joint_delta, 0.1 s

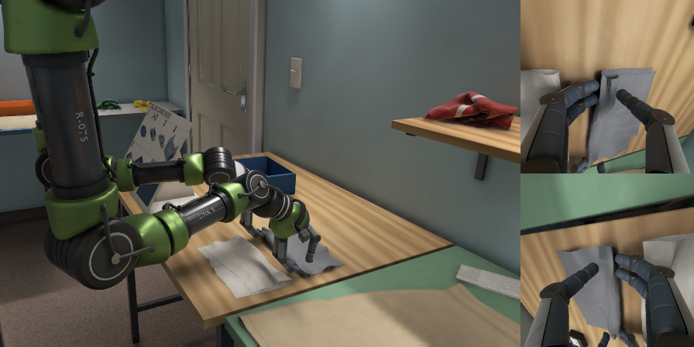R joints -22 -3 98 -32 -43 -141, 552 -97 31, 31 -2 -95, -95 7 -31, 23, tips 0 -21 145, 12 20 146, -12 19 146. L joints -21 -2 96 -31 -42 -144, 564 91 30, 31 2 -95, 95 4 31, 25, tips 0 22 146, 12 -20 147, -12 -21 147. Torso joints 648. Base. Camera 22 -824 537, 47 82 -32, 87 -49 3

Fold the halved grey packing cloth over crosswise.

R502504519548444456504t500499500i500502500m500502500 L504503519553446455503t500502500i500499500m500499500 B500500500
